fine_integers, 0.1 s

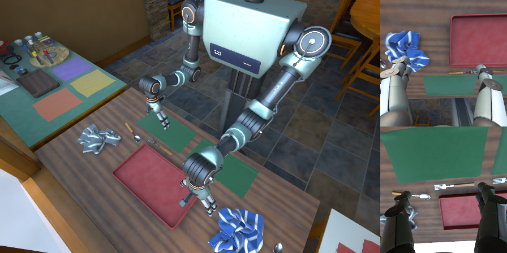R 374 -256 952, 0 0 -100, 4 100 0, 126, tips 0 -74 146, 12 74 147, -12 74 147. L 585 170 1013, 0 0 -100, -7 -100 0, 126, tips 0 74 146, 12 -73 147, -12 -73 147. Base. Camera 779 292 1724, -49 -39 -78, -62 78 0
37355,-25615,95190,-579,-31388,1,12610,0,-7427,14569,1151,7358,14676,-1152,7358,14676,58529,16998,101304,-31382,1134,33,12610,0,7446,14557,1152,-7337,14667,-1151,-7337,14667,0,0,0

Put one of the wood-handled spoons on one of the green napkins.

37811,-26612,95488,-2242,-31300,-18,12371,0,-6962,14678,1152,7012,14724,-1152,7012,14724,58432,19003,101244,-31169,3805,50,12395,0,7055,14645,1151,-6997,14755,-1151,-6997,14755,5,2,-1
